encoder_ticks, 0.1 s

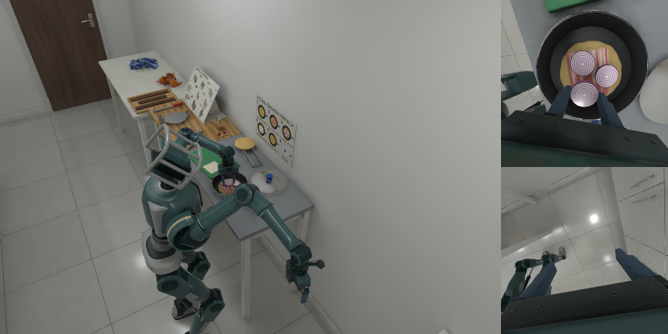R joints 133 8 116 85 41 70 107, 374 -563 182, 0 0 -100, 0 -100 0, 110. L joints 86 60 -85 121 -91 93 -40, 383 235 72, 0 1 -100, 98 -20 0, 49. Torso joints 404. Base. Camera -101 -1208 1439, 30 71 -64, 92 -39 1
3562,2142,3368,3012,2513,2841,3262,110,3025,2728,1083,3429,1010,3105,1594,49,404,0,0,2048

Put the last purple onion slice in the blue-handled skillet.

3562,2142,3368,3012,2513,2841,3262,110,2989,2715,1067,3427,976,3072,1598,45,404,0,0,2048
